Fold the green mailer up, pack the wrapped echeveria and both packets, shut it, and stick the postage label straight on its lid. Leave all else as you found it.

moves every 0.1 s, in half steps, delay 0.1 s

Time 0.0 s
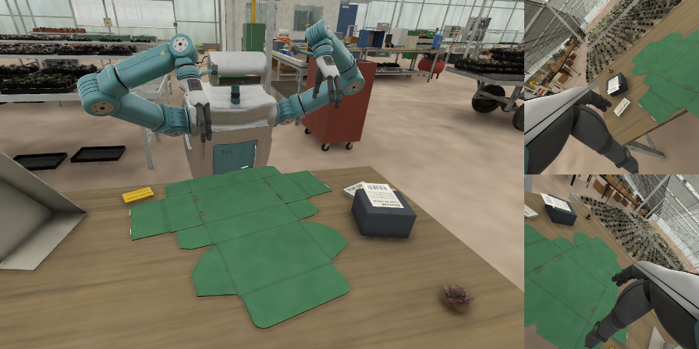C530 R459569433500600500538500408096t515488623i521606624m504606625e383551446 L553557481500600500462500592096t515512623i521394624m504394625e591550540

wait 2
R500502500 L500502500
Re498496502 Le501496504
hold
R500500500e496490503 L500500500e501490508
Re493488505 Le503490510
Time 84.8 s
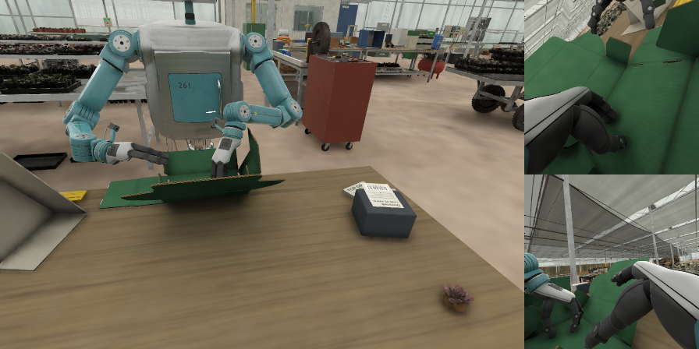C530 R430589421587543524545450426096t515488623i521604625m504607625e338581486 L469613438497600501524500597034t515479624i521430625m504429624e526580514

R509506479533512496500
R509504477533512494500
R511506479535512494500
R511504477535512496500e492482481
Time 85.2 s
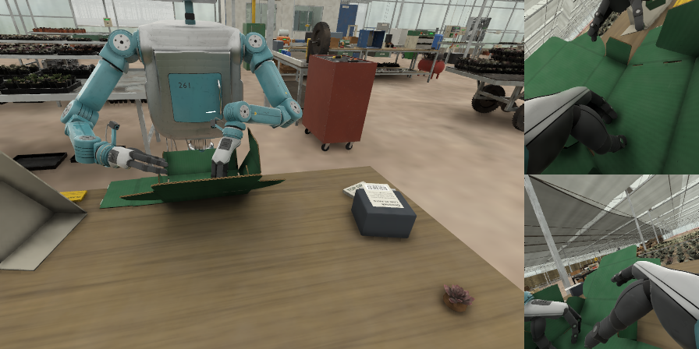C530 R432589416591532526535472411096t515488623i521604625m504607625e339580484 L469613438497600501524500597034t515479624i521430625m504429624e526580514

R509504477535512496500e493480479
R509506479533512496500e494482481
R508506485527510495500e496484485
R505504489519506496500e497488490
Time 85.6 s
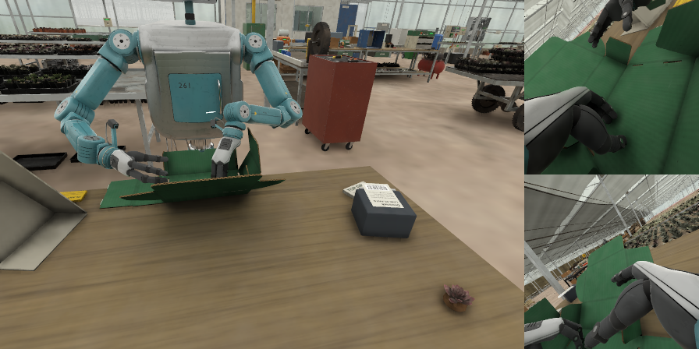C530 R434590412594523525527494404096t515488623i521604625m504607625e338577479 L469613438497600501524500597034t515479624i521430625m504429624e526580513

R501500492508504499500e499494494
hold
hold
hold
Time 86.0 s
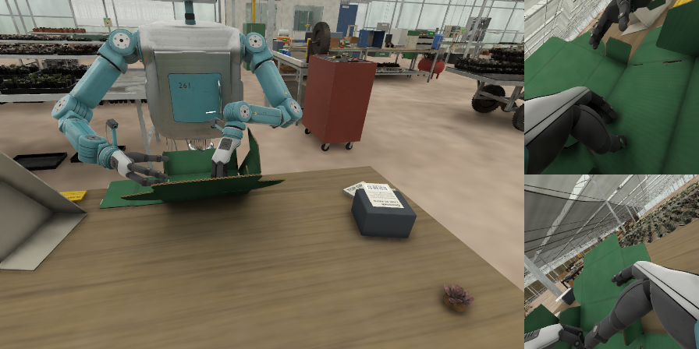C530 R435590411595521524525500403096t515488623i521604625m504607625e337575478 L469613438497600501524500597034t515479624i521430625m504429624e526580514

R502506498510500503500
R500510500518498504500
R497514506522498505500
R496514514521500507500
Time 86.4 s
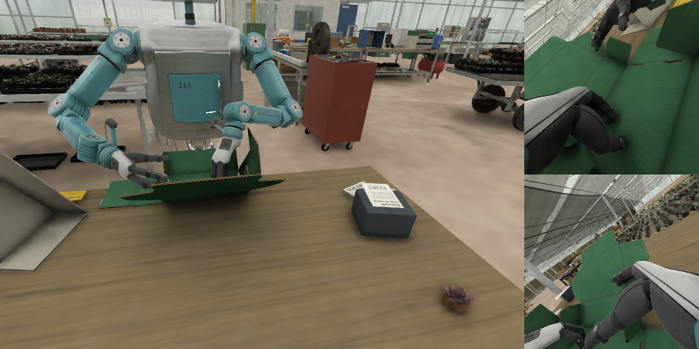C530 R435591411594520526525508404096t515488623i521604625m504607625e337573477 L469613438497600501524500597034t515479624i521430625m504429624e526580514

R495506526510500503500
R489498535496500499500
R489496541490500497500
R490496543490500497500m500499500
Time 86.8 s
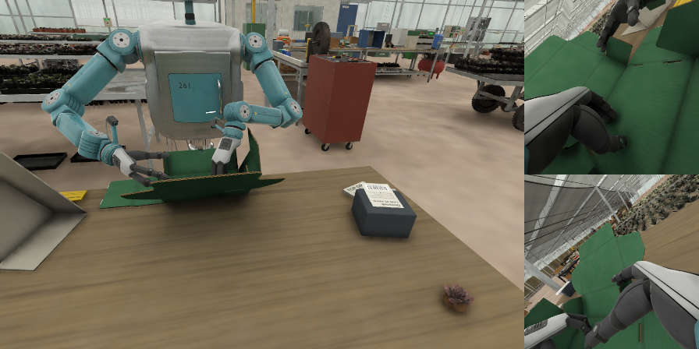C530 R433591418594521527525512404096t515488623i521604625m504607625e332570478 L469613438497600501524500597034t515479624i521430625m504429624e526580514

R490498543
R488500543498498500500
R489504541502498500500
R489506541506500501500
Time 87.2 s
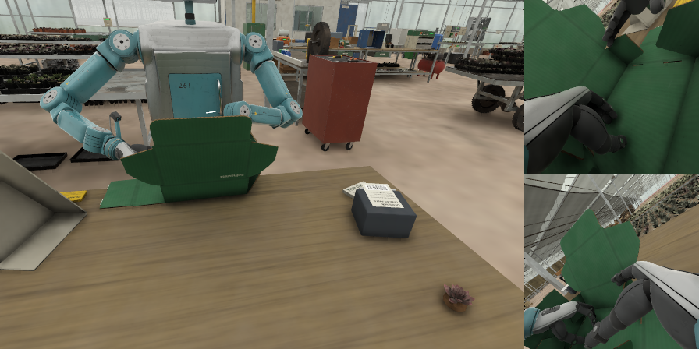C530 R431591427594521526525508404096t515488623i521604625m504607625e326570484 L469613438497600501524500597034t515479624i521430625m504429624e526580514

R491510539508500501500m499498500
R493514535
R497520526490498497500
R498522516475498493500
